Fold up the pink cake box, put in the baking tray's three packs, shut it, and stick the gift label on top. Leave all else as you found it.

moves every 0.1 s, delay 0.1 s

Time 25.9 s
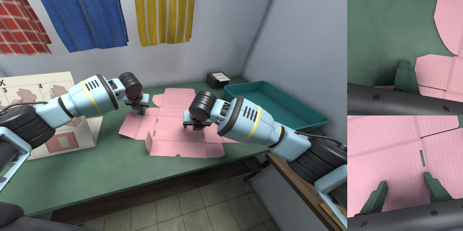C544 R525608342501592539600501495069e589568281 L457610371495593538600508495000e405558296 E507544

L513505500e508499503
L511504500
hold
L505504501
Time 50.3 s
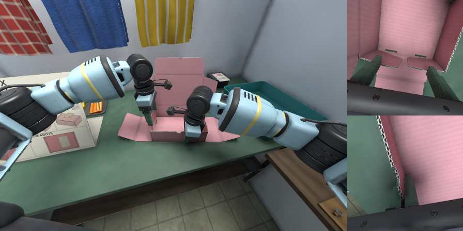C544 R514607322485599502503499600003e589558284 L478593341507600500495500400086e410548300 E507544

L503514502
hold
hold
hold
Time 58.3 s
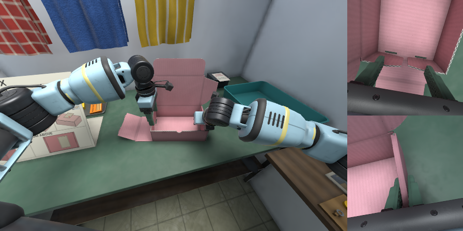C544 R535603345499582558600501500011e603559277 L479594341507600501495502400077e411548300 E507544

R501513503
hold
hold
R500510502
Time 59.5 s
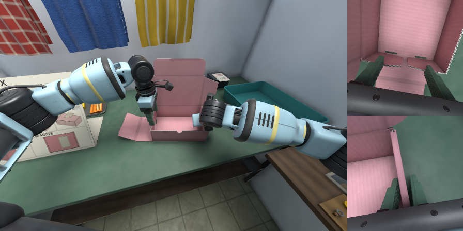C544 R537605346511581558599487501021e600558280 L479594341507600501495502400077e411548300 E507544

R503512503
R503516503
R503519503
R503521503
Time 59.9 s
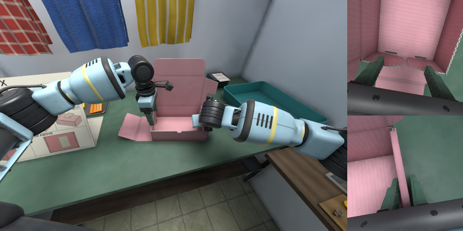C544 R537605346511581557599486501021e599558280 L479594341507600501495502400078e411548300 E507544

R503521503
R503520503501501499503
R502517503502501501500
R501514503502501503500
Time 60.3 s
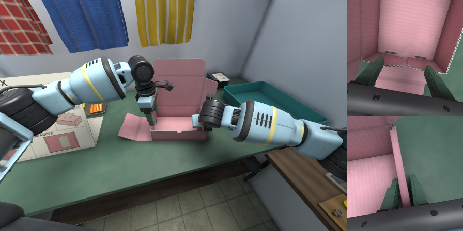C544 R537606346510582556599487501024e599559280 L479594342507600501495501400077e411548301 E507544

R502513504 L500514502
R502513504
hold
hold
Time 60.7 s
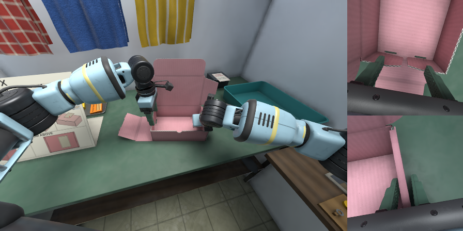C544 R536606346508582556599490500024e600559280 L479594341507600501495501400077e411548300 E507544

hold
hold
R499510503502500503496 L500502501
R497507503502500506485 L500491500499498500494
R497504503502500507500e506503496 L501485502500493499500
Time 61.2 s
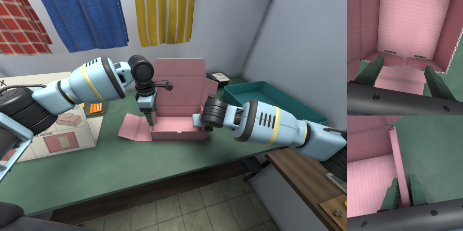C544 R536605345506583556600493500015e600559279 L479593341507600500495500400079e411548300 E507544

R498502503503501506500e506502496 L501486504500487497480
R498502503503501503500 L502491508501479496500
R501502502 L502493511501473495483
R512503502502502500497 L500496512502470494500e494499498
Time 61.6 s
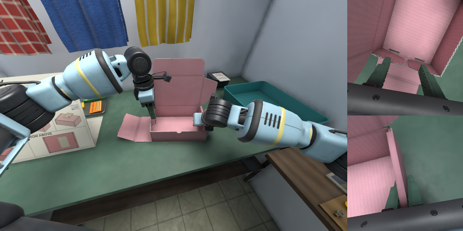C545 R535605345500583556600500500010e603559277 L480588343510599504520501402048e410546299 E507544

R524503502502505500500 L498498511502470494488e492500497
R531503501501506499500 L495500510502472495500e490501496
R532503502501506499500 L492503509502475495493
R531503502501506500500 L486505507503477495500
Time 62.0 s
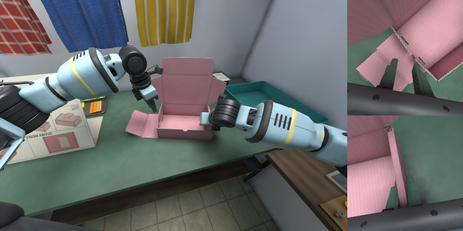C545 R544605346504582556600500493009e607559275 L478587347515598512559501419023e408546298 E507544

R529503502501506499511 L481507506503478496493
R520504501501504496500 L477509506504478495500
R510506500501501494514 L473511507504477495494
R505511500500500493500 L469513507504475495500
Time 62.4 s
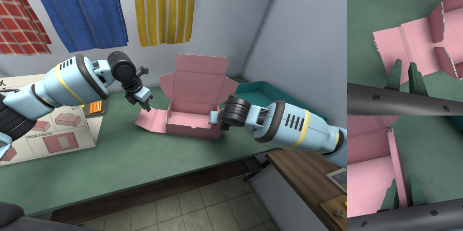C545 R554605346510582556599497486024e612559271 L469590350516596523583500444009e400549295 E507544

R504514500500500493500 L469512506504475495492e476505485
R504515500500500495500 L470512506504475495500e478504485
R504515500 L472512507504477496500
L483508505502486498500
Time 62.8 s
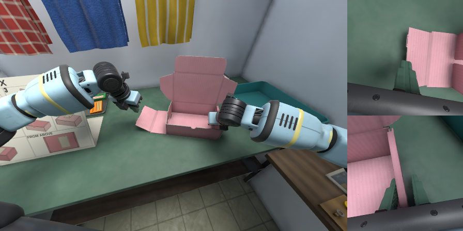C544 R555606346515582555599491486025e610559273 L456595352512593534597496478000e390552289 E507544

L495503502501495499500
L501501501
hold
L501503502
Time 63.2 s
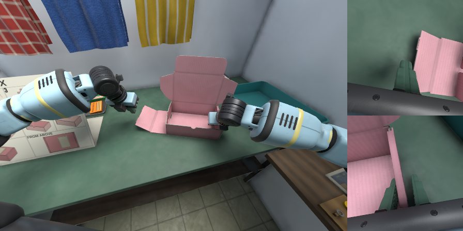C544 R555606346515582555599491486025e610558273 L453596353510592537599495486000e387553286 E507544

L504515506499501497500
L507528509498501494500
L509528507499501493500
L510518502499500493513
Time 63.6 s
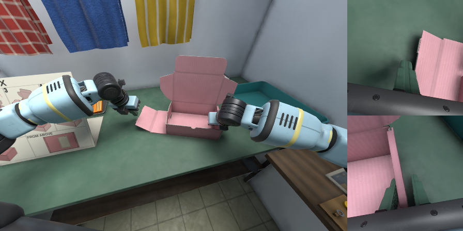C544 R555606346515582555599491486024e610558273 L455604355516592535598489486000e388556286 E507544

L510501500
L512487499500500498525
L515480499
L517481498499501500513e508490508
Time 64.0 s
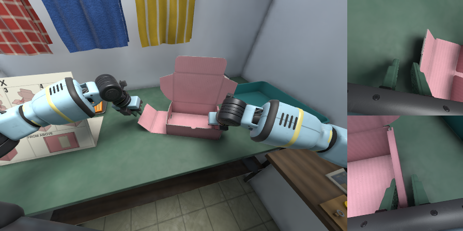C544 R555606346516582554599490486024e610558273 L459602355521591535598483486025e388558286 E507544

L517480498e508489508
L519482497500500500512e510492508
L520484498500500498500e511495508
L521486498499500496512e508496506
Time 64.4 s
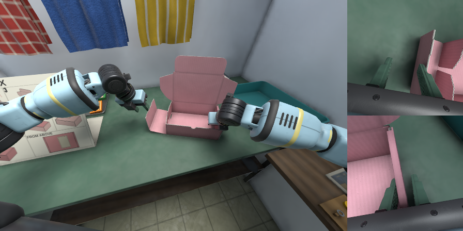C544 R555606346515583554599490486025e610558273 L466594353521591535597483486048e392554290 E507544

Re502503498 L521491498498500492500
L522495498498501489510
L523500498498501487500
L525505497498500485500
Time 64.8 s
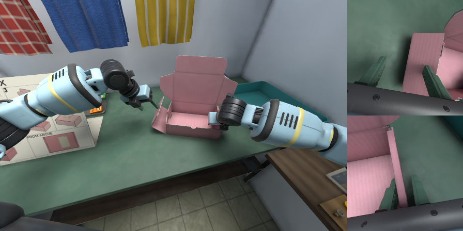C544 R555606346515583554599491487024e610557273 L475590352533588533594470486070e394554291 E507544

L525509497497500484500
L525512497497501484497
L525512497498501485500
L524509497498500487494
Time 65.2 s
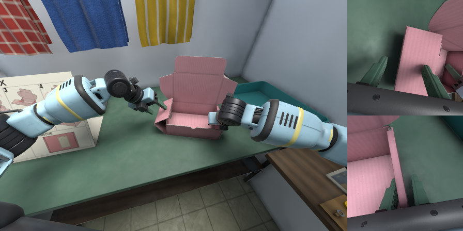C544 R555606346516583554599490487024e610557273 L486593351553579530585448487067e395561290 E507544

L522505497499500495500
L521503498500501503500
L520504499501501508500
L518505501502500510500
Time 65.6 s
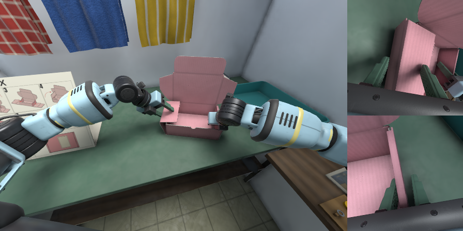C544 R555606346516582554599490486024e610557273 L495595349557577529582444487061e399565291 E507544

L516507502502500513500e524488514
L513508503502500515495
L509507505502499516500
L505507506502499515494
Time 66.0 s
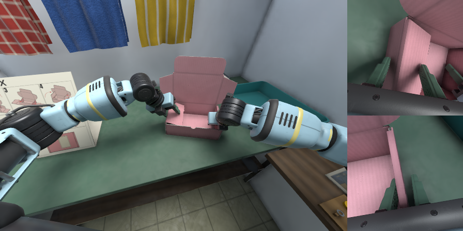C544 R555606346516582554599490486024e610557274 L501597350541585532591461486056e409561297 E507544

L502507505502500514500
L501508503502500513490
L498509504504499511500
L497511504507499509497
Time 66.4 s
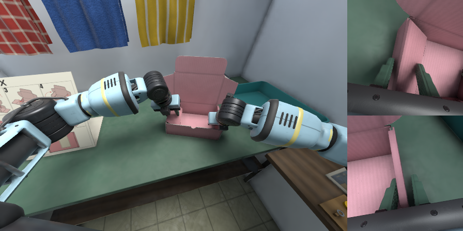C544 R555606346516582554599490486024e610557274 L500599351522591536597482486042e417557301 E507544

L494512507511499506500
L492510507513499503491
L493508507512499505500
L496506506511500508488e503498501
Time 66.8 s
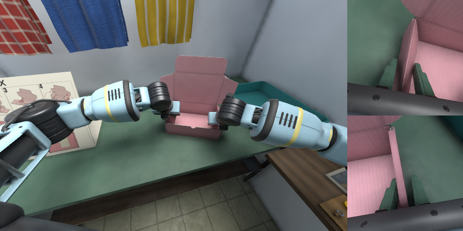C544 R555606346516582554599490486024e610557274 L498603353514585550599492485031e417557301 E507544

L497506505507499506500e502497501
L495506505502499503490
L495506505500499501490
L497504505500499501492
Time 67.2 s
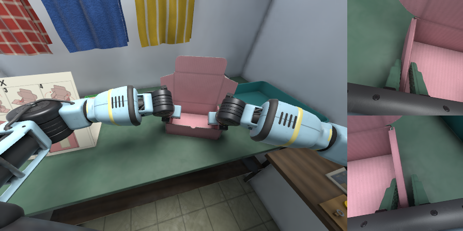C544 R555606346516582554599490486024e610557274 L497604353509582557599500485015e418557301 E507544

hold
L498504504
L498508503
L498513503500500501496
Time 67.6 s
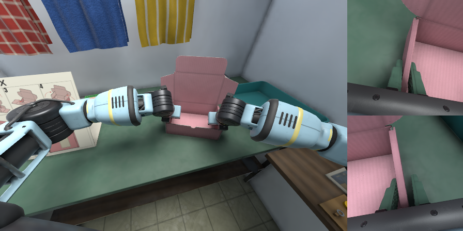C544 R555606346516582554599490486024e610557274 L497604354509582557599500485012e418557301 E507544

hold
L499512503
L499511503498499500500
hold
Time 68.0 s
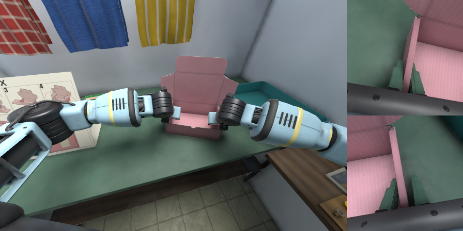C544 R555606346516582554599490486024e610557274 L497605354509581558599500485009e418558301 E507544

L499508502
L499508502499500501500
L496508502500500508500
L493509503501499515511
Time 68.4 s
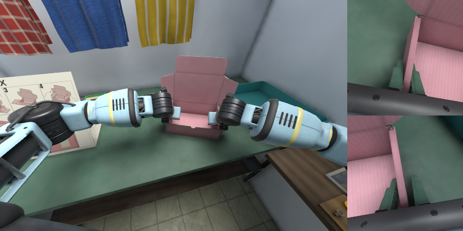C544 R555606346516582554599490486024e610557274 L497606354508581558599501485009e418558301 E507544

L493509503500499513500
hold
L497507503500499502500
hold
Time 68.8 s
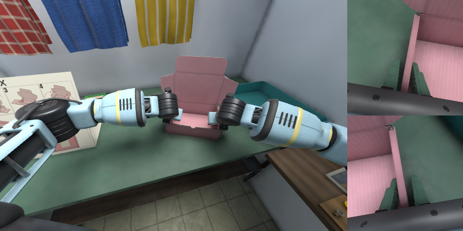C544 R555606346516582554599490486024e610557274 L495606354498581559598514484021e422556302 E507544

L497511503
L497515503
L497518503
L497521503
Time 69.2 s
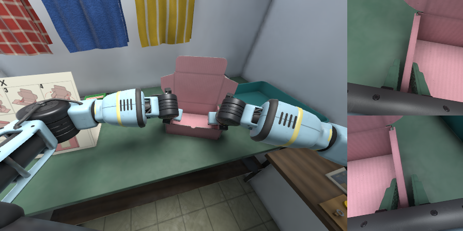C544 R555606347516582554599490486024e610557274 L495607354498581559598514485021e422557302 E507544

L497520503
L497518503501499501503
L498515503501499499500
L499512503501500497500
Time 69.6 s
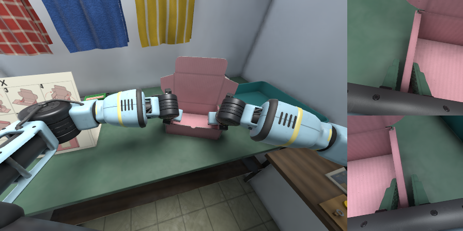C544 R555606347516582554599490486024e610558274 L495608354497582557598514485024e423558302 E507544

L499511504502500497500
L499511504
hold
hold
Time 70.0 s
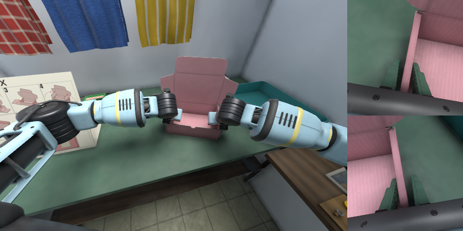C544 R555606347516582554599490486024e610557274 L496607354500582557598510485024e422558302 E507544

L499498502501500498519e495495500
L499484499500500496520
L499466491498500494500
L499456481496500494500
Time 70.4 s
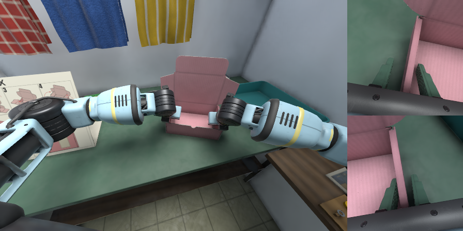C544 R555605346516583554599490486024e610557273 L495602353503583556599507485044e420555302 E507544

L495454482499503493500e478481496
R502512501502499499517 L490458487505506491497e466485491
R501502503502500501500 L483462492513509487500e452494483
R500490504502501503518 L479466494519512483500
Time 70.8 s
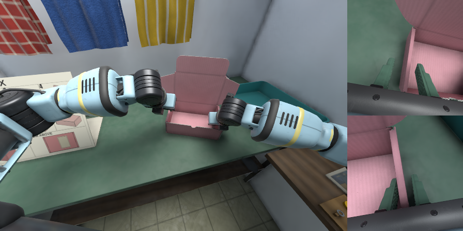C544 R555605346515583554599491487032e610557273 L492583346516580558598495479041e410549300 E507544

R499474498501501504500 L478471491521514480500
R495462488499500505503 L478475485520515478500
R492461484496500505500e505481499 L479481478517516476500
R488466485493500505508e499479503 L481486474514517476500
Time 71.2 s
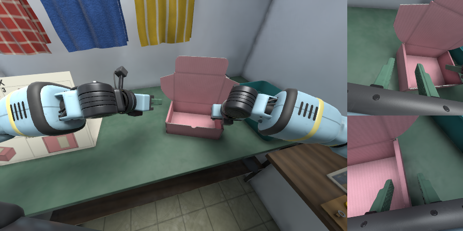C545 R554594343510584553599497486046e612554272 L482571340550550571587476456041e384553284 E507544

R479476492489500504500 L482491472511517476500
R470486499486500503508 L484495472509516476500
R463491503484500503500 L489499479506511484500e480503466
R459492504483500503508 L495501490502505494500e492499486
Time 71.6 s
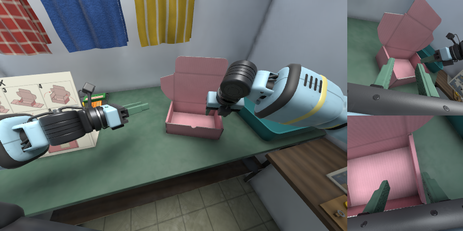C545 R543584340505593537599500486062e606547277 L475567328577517562563459434041e366557261 E507544

R458492505483501503500
R457492505483501503500
R469494503488500502500
R487498500
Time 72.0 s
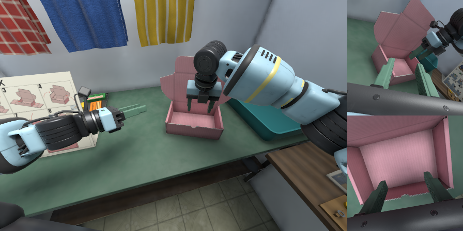C545 R525581342501599513599500485070e585543286 L475567327578515560560458432041e364557257 E507544

R499500500499500500500
hold
hold
hold
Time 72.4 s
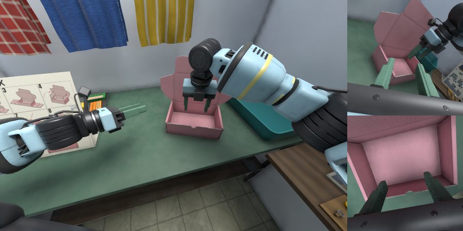C545 R524580342501599510599500486070e580543287 L475567327578515560560458432041e364557257 E507544

hold
R501500500
R502500499 L500500499
hold
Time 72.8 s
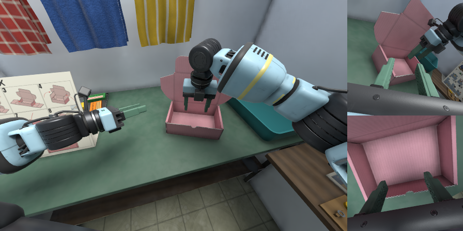C545 R524580342501599511599500486070e580543287 L475567327578515560560458432041e364557257 E507544

hold
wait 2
L500501500
R500501500e501495499 Le501498499
Re501492498 L500501500e501496498
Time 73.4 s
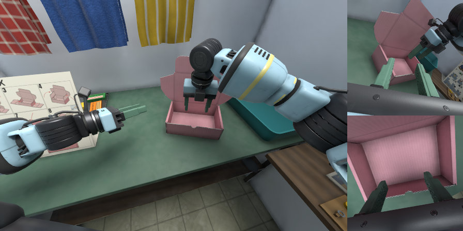C545 R524581342501599511599500486070e581543287 L475568327578515560560458432041e364557257 E507544

Re500492497 Le502495497
Re500493497 Le502495497
Re500491497 Le502494497
R500501499e500491497 Le503495497
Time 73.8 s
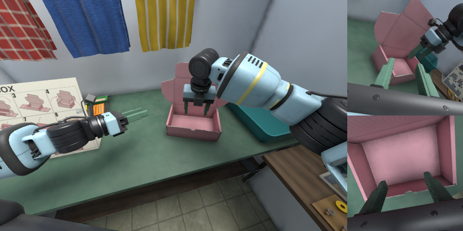C545 R525588343501599511599500485070e581546288 L475575329578515560560458432041e365562258 E507544

Re500491497 L500500500e502495497
R500500500e500493498 Le502496497
R500500500e499496498 L500500500e502497498
hold
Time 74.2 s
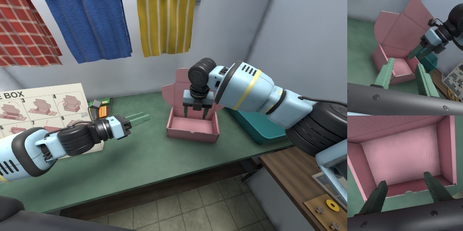C545 R525594345501599511599500485070e581549288 L475581330578515560560458432041e366567258 E507544

hold
hold
hold
hold
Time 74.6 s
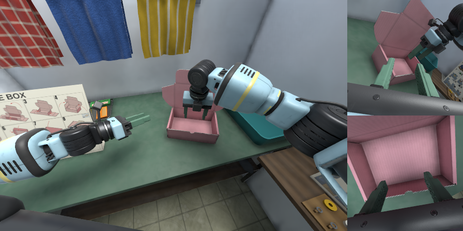C545 R525595345501599511599500485070e581550288 L475582331578515560560458432041e366567258 E507544

L504493492501504496500
L508487483501507492500
L513488479500508490500
L517492478500508488500
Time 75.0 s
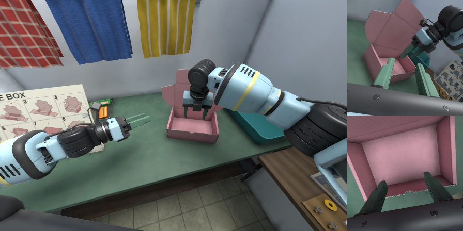C545 R525595345501599511599500485070e581550288 L477578326583508555552454428041e366569257 E507544

L519496478501507487500
L520498479500505486500
L521500479500503486500
L521501480499502485500
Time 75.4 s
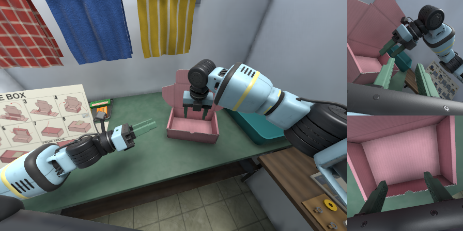C545 R525595345501599511599500485070e581550288 L486577317588491547536446424041e370583252 E507544

L521502481498500485500
L521502481498499485500
L521502482497497485500
L521501483496496486500
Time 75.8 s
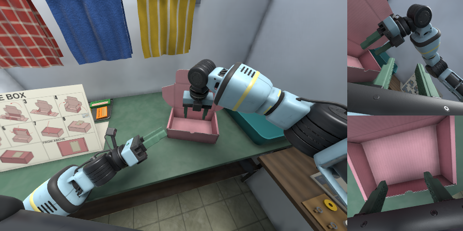C545 R525595345501599511599500485070e581550288 L495577309583473548523437425041e384605242 E507544

L521498483496495486500
L520496485496494486500
L520494486495494486500
L520491488495493487500
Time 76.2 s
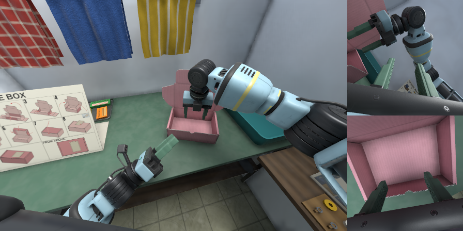C545 R525595345501599511599500485070e581550288 L504576302572460557515429431041e405621226 E507544

L519488490494492488500
L517486492494492489500
L510490495497495493500
hold
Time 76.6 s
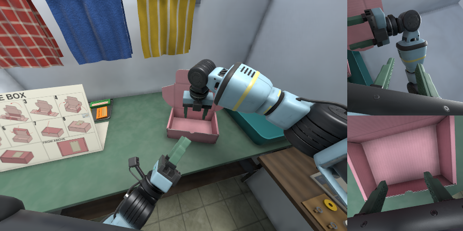C545 R525595345501599511599500485070e581550289 L511571298557453568509422439041e431626209 E507544

hold
hold
R501500500
R502500499
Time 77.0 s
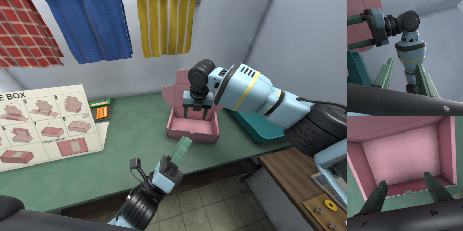C545 R525595345501599511599500485070e581550288 L512571298557453568509422438041e434626207 E507544

R503500499 B501501502
R505500498500501500500 B501502504
R507500497 B501503505
R510500496500501500500 B502503506
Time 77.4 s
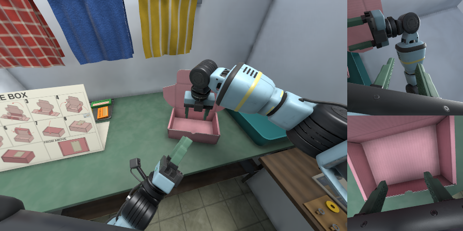C545 R527595345502599511599500485070e583550288 L512571298557453568509422438041e434626207 E507544

R512500495500502500500 B503504507
R514500495 B503505508
R515500494500502500500 B503506509
R517500492500502500500 B504506511
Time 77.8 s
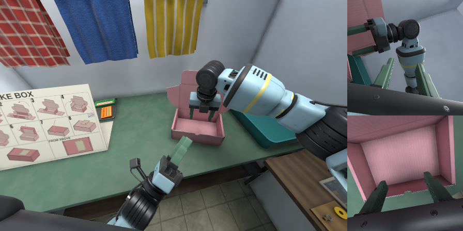C545 R532595343502599511598500483070e588550286 L512571298557453568509422438041e434626207 E507544

R519501491500503500500 B504507512
R521501491500503500500 B505508513
R522500490499503500500e522498490 B505509514
R523499488499503500500 B505509515
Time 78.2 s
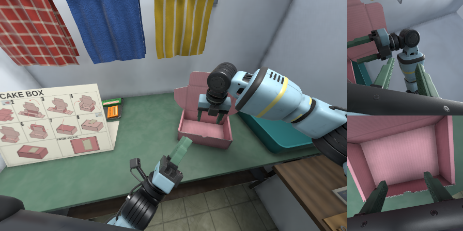C545 R541595339502599511598500478070e597552283 L512571298557453568509422438041e434626207 E507544

R525500487500503500500 B505509516
R527501486500503500500 B506510518
R529500485500504500500 B507511519
R529499484500504500500 B507511519
